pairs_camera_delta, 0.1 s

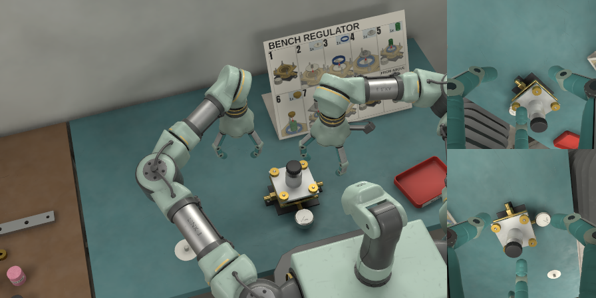R 263 19 1630, 7 61 79, -56 68 -48, 86, tips 0 -52 147, 43 25 146, -43 25 146. L 40 -5 1698, 7 61 79, 2 -79 61, 73, tips 0 47 146, 38 -22 146, -38 -22 146. Base. Camera 1523, -7 -61 -79

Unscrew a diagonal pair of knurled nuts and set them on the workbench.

R: position x=-12 y=+12 z=+11 rotation rx=-0.5 ry=-3.7 rz=-4.7 grip=-24 thumb thumb_x=+0 thumb_y=+4 thumb_z=+0 index index_x=-4 index_y=-3 index_z=+1 middle middle_x=+4 middle_y=-3 middle_z=+1 | L: position x=+27 y=+2 z=+3 rotation rx=-0.8 ry=-6.7 rz=-8.7 grip=+4 thumb thumb_x=+0 thumb_y=-2 thumb_z=+0 index index_x=+2 index_y=-1 index_z=+0 middle middle_x=-2 middle_y=-1 middle_z=+0 | base forward=+0 left=+0 turn_left=+0.0
